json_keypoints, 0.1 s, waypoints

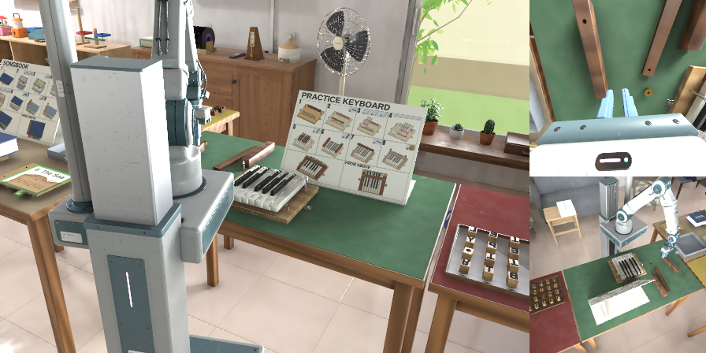R 479 89 879, -1 -1 -100, -11 -99 1, 16. Base. Camera -880 -396 1431, 89 16 -43, 18 -98 2
{"arm": {"points": [480.2, 89.5, 998.9, 480.9, 106.5, 878.8, 476.9, 71.1, 879.1]}, "base": [0.0, 0.0, 0.000]}

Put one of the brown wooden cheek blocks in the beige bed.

{"arm": {"points": [502.9, 131.6, 981.2, 503.6, 149.1, 861.1, 500.1, 113.6, 861.2]}}
